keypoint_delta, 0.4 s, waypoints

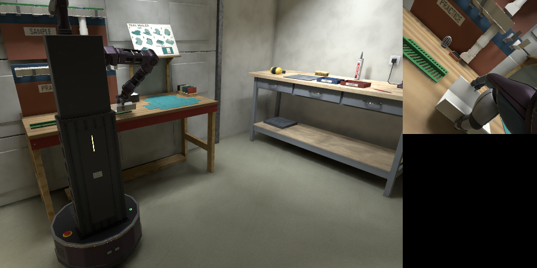R -575 488 1827, -16 97 21, -58 -26 77, 69, tips 13 3 105, 20 86 105, 5 83 105, -8 34 52, -17 33 47. Base. Camera 1301, 0 36 93, 100 -1 0

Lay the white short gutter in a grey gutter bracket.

R472416536489496513507503490t502536494i498475502m500480498r500500497l500500497 B500500500
